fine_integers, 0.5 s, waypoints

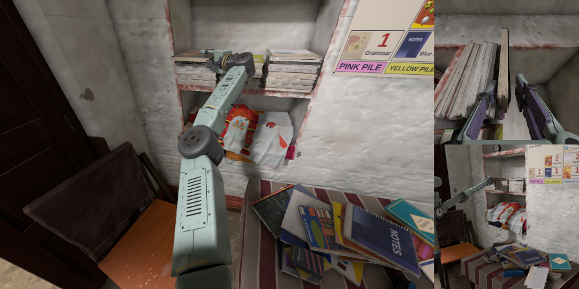R 1075 49 703, 79 61 0, 0 0 100, 34. Base. Head 0 36. Camera 244 0 816, 81 0 -59, 0 -100 0
107455,4907,70303,8272,16742,16734,3405,0,0,0,-8,6266

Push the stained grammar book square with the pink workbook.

105130,7050,70225,9472,15519,15555,3408,-10,-3,0,-8,6264
